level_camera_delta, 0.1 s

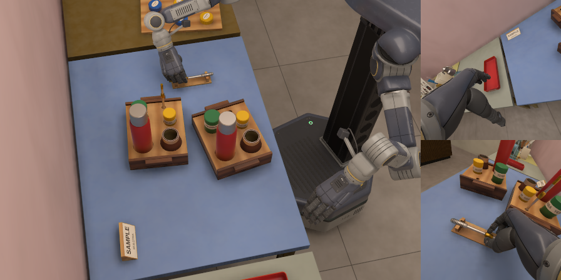R -72 1627 1338, 32 94 6, 20 0 -98, 3, tips 15 33 124, 16 59 126, 6 43 75, -10 40 66, -21 39 59. L 330 1395 710, 0 100 0, 87 0 49, 96, tips 15 12 123, 21 -106 124, 4 -106 125, -13 -107 122, -28 -104 102. Base. Camera 1657, 1 84 55, 100 -1 0

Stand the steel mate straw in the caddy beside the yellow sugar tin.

R500500500500500500497t500504500i501496500m500500499r500500499l500500500 L500500500 B500500500
